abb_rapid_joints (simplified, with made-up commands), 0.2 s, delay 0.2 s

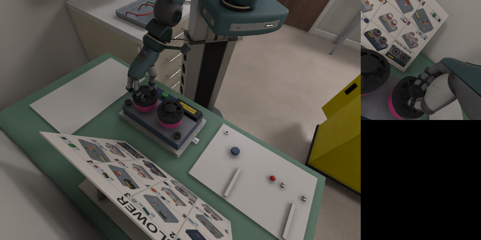R joints 61 30 131 -18 0, 297 -402 147, 0 0 -100, 48 -88 0, 26, tips 16 26 124, 24 67 125, 6 67 125. Torso joints 738. Base. Camera 716 -421 563, -54 20 -81, 26 96 6
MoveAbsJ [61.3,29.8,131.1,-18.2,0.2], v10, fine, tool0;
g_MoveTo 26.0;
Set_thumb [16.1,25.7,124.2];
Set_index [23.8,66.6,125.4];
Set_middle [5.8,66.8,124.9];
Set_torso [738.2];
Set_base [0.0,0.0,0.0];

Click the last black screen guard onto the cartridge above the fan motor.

MoveAbsJ [61.3,31.9,130.4,-19.4,0.2], v50, fine, tool0;
g_MoveTo 11.4;
Set_thumb [20.5,61.5,110.2];
Set_index [21.1,47.6,119.5];
Set_middle [5.8,50.0,118.0];
